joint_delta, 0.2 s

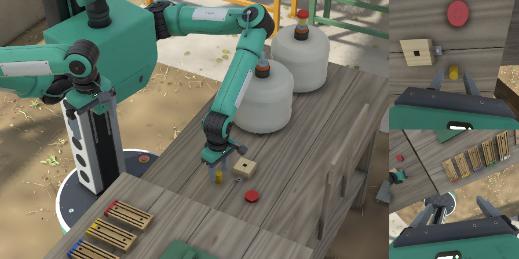R joints -14 131 39 103 -46 97 -145, 463 -348 440, 0 0 -100, 0 -100 0, 110. L joints 106 14 -122 96 -76 61 -105, 561 17 46, 0 0 -100, 1 -100 0, 48. Torso joints 488. Camera 1512 -997 1455, -54 52 -66, 72 69 -4

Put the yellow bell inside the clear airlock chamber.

L500500500499501501499472
